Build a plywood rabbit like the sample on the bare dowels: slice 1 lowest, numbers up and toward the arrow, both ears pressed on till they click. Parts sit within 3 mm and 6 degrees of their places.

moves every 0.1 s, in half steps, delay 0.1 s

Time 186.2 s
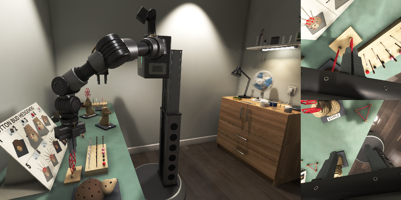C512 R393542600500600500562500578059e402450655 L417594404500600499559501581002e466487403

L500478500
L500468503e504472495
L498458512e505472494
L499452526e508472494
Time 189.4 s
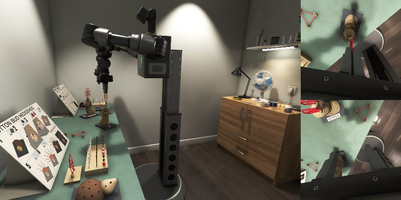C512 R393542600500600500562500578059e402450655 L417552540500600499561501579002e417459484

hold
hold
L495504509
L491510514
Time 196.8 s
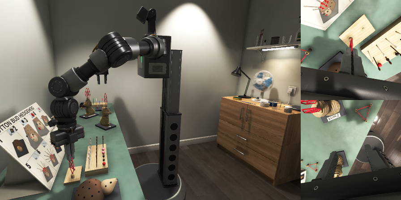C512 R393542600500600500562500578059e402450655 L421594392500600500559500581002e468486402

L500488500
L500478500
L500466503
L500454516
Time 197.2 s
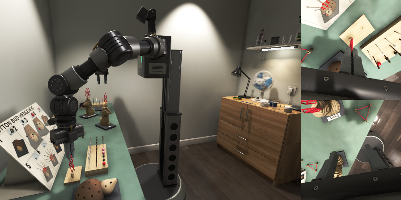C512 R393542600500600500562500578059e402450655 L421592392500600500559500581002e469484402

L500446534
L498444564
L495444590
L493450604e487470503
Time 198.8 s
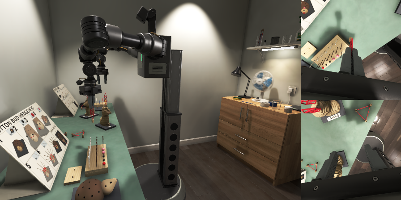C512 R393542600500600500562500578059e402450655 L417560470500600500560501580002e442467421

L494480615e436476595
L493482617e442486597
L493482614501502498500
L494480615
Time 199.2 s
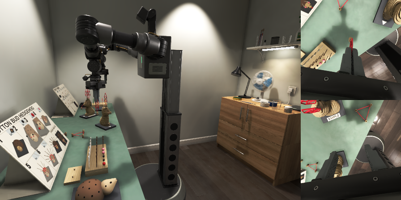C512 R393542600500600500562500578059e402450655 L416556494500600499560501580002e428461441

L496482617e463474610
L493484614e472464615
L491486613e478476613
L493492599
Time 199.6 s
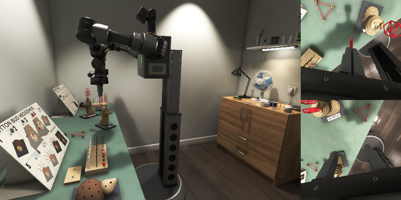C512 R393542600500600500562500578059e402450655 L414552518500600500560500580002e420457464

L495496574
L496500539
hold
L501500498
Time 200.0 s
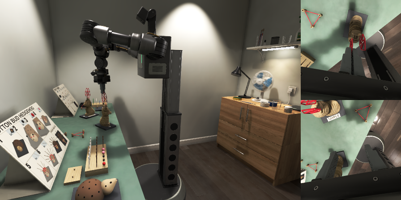C512 R393542600500600500562500578059e403450655 L413551535500600500560500580002e418456480

hold
L500500500
L495506509
L493512515
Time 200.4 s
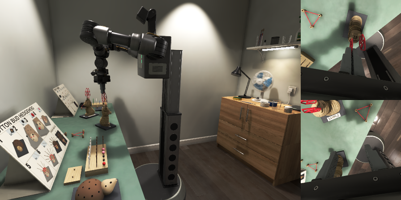C512 R393542600500600500562500578059e402450655 L413551535500600500560500580002e418456480

L494514513
L498512506500500503500
L499516502
L501520498
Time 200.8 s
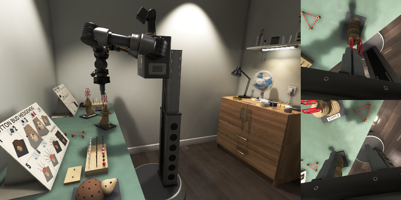C512 R393542600500600500562500578059e403450655 L412554537500600500560500580002e417458482

L501524498
L501526498
L500516500
hold
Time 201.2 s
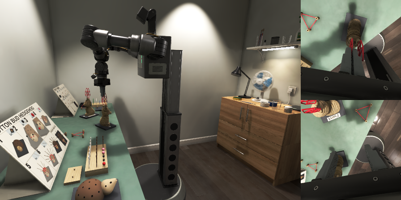C512 R393542600500600500562500578059e403450655 L412558537499600500560500580002e417461483

hold
hold
L501504498
L501496498
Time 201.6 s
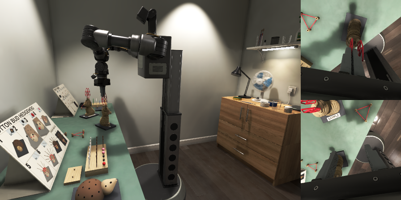C512 R393542600500600500562500578059e402450655 L412558537499600500560500580002e417462483

L500494500
hold
L501492498
hold
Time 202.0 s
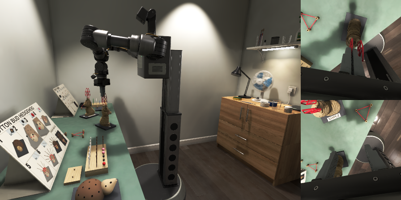C512 R392542600500600500562500578059e403450655 L412558537500600500560500580002e417461483

hold
hold
L502496501501500498510
hold
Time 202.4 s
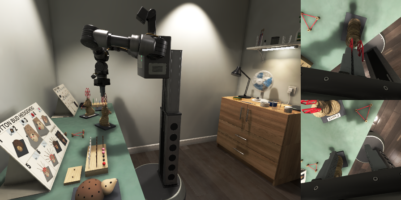C512 R393542600500600500562500578059e403450655 L412558537499600500560501580002e417461483

L502494501500500500500
hold
L501498498
L498486499
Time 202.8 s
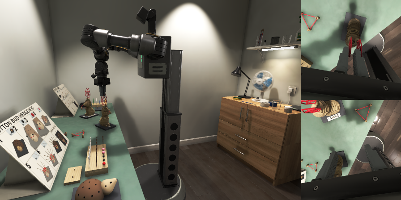C512 R393542600500600500562500578059e403450655 L412557537499600500560500580012e417461483

L497468500
L491446508
L481436516
L459450533
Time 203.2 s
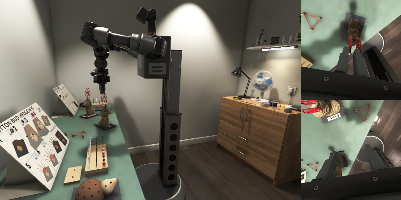C512 R393542600500600500562500578059e403450655 L411550538499600500560500580012e417456483

L440476546500500500540
L443496543500500500540
L457502532500500500540
L479502516500500500540
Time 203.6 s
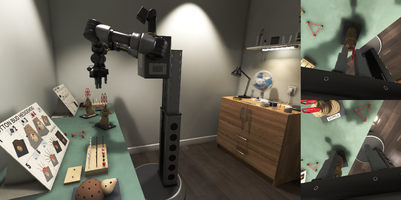C512 R393542600500600500562500578059e402450655 L401544546500600500560500580023e418452491

L495500503502500501540
L501500498502500501538
L501500498
hold
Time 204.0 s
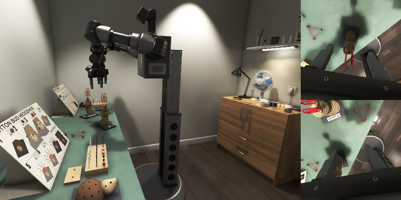C512 R393542600500600500562500578059e403450655 L398544548500600500561500580081e418453494

hold
hold
hold
hold
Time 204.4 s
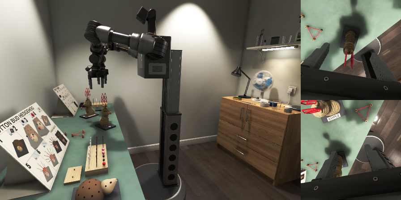C512 R393542600500600500562500578059e403450655 L398544548500600500561500580090e418453494

hold
hold
hold
hold
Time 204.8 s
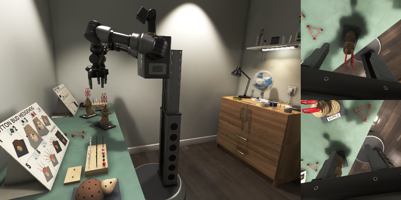C512 R393542600500600500562500578059e403450655 L398544548500600500561500580090e418453494

hold
hold
hold
hold
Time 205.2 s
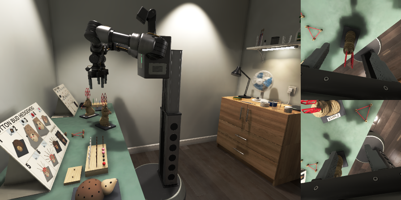C512 R393542600500600500562500578059e403450655 L398544548500600500560500580090e418453494

hold
hold
hold
hold
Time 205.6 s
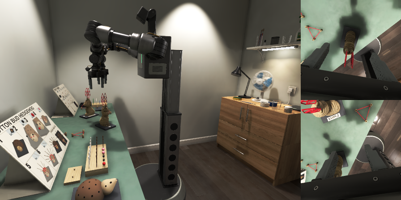C512 R393542600500600500562500578059e403450655 L398544548500600500560500580090e418453494

done
